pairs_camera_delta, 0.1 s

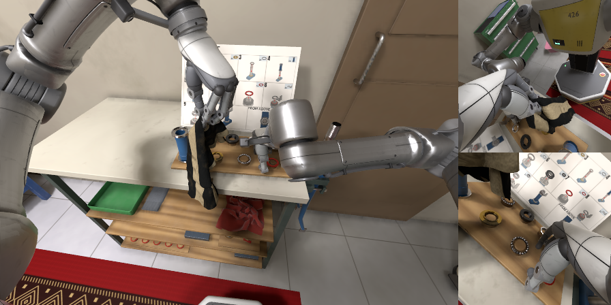R 90 25 537, 0 74 68, -9 -67 73, 31, tips 14 18 123, 16 83 124, 7 47 80, -11 44 71. L -49 -71 362, -17 66 73, -81 -52 28, 0, tips 18 -45 134, 27 -54 136, 8 -55 136, -11 -52 132. Base. Head 5 42. Camera 392, 0 -74 -67

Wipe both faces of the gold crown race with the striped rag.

R: position x=+1 y=+6 z=+5 rotation rx=-0.4 ry=+0.3 rz=-0.1 grip=-1 thumb thumb_x=+0 thumb_y=+2 thumb_z=+1 index index_x=+0 index_y=+1 index_z=+1 middle middle_x=+0 middle_y=+0 middle_z=-1 ring ring_x=+0 ring_y=+0 ring_z=+0 | L: position x=+20 y=+33 z=+46 rotation rx=+0.2 ry=+2.0 rz=+2.3 grip=+1 thumb thumb_x=+6 thumb_y=-43 thumb_z=-26 index index_x=-9 index_y=+26 index_z=-14 middle middle_x=-3 middle_y=+15 middle_z=-9 ring ring_x=+0 ring_y=-1 ring_z=+0 | base forward=+0 left=+0 turn_left=+0.0
